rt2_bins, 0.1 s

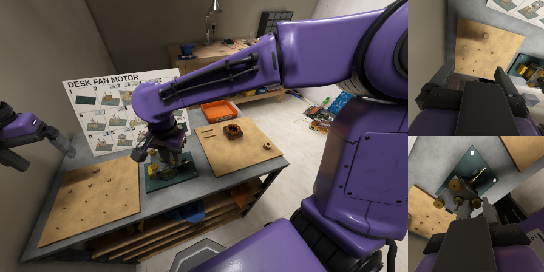R 393 -36 113, 0 0 -100, -60 -80 0, 30. L 478 269 178, 0 0 -100, 0 -100 0, 94. Base. Head -23 46. Camera 124 -31 478, 64 -27 -72, -39 -92 0

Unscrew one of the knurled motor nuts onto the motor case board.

0 128 128 128 128 128 128 254 128 128 128 128 128 128 0 128 128 128 128 128
